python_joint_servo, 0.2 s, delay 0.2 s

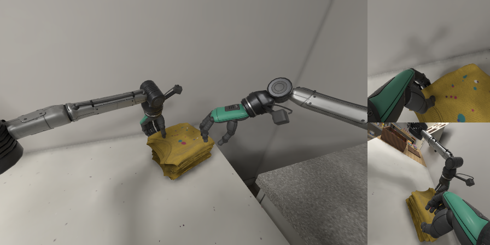R joints 100 58 -84 101 121 -56 -42, 520 -113 985, 5 20 -98, 23 95 21, 32, tips 14 23 124, 21 70 126, 4 71 126, -13 71 122, -28 73 109. L joints 103 25 -93 77 68 -81 95, 639 72 919, -7 -26 -96, -79 -58 21, 22, tips 16 -32 123, 21 -67 125, 4 -71 125, -13 -69 122, -27 -70 109. Torso joints 202. Base. Head -2 22. Camera 172 -3 1271, 85 -3 -53, -3 -100 1
right.servo_j([1.753, 1.014, -1.472, 1.755, 2.118, -0.976, -0.727])
right.gripper.move(0.032)
right.move_thumb(0.014, 0.023, 0.124)
right.move_index(0.021, 0.070, 0.126)
right.move_middle(0.004, 0.071, 0.126)
right.move_ring(-0.013, 0.071, 0.122)
right.move_little(-0.028, 0.073, 0.109)
left.servo_j([1.804, 0.429, -1.624, 1.347, 1.190, -1.411, 1.664])
left.gripper.move(0.022)
left.move_thumb(0.016, -0.032, 0.123)
left.move_index(0.021, -0.067, 0.125)
left.move_middle(0.004, -0.071, 0.125)
left.move_ring(-0.013, -0.069, 0.122)
left.move_little(-0.027, -0.070, 0.109)
torso.move(0.202)
base.move(0.000, 0.000, 0.000)
head.move(-0.034, 0.385)

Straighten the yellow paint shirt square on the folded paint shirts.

right.move_thumb(0.015, 0.023, 0.124)
left.servo_j([1.805, 0.431, -1.622, 1.358, 1.189, -1.416, 1.672])
left.gripper.move(0.012)
left.move_thumb(0.016, -0.037, 0.122)
left.move_index(0.021, -0.063, 0.124)
left.move_middle(0.004, -0.067, 0.125)
left.move_ring(-0.013, -0.064, 0.122)
left.move_little(-0.027, -0.066, 0.109)
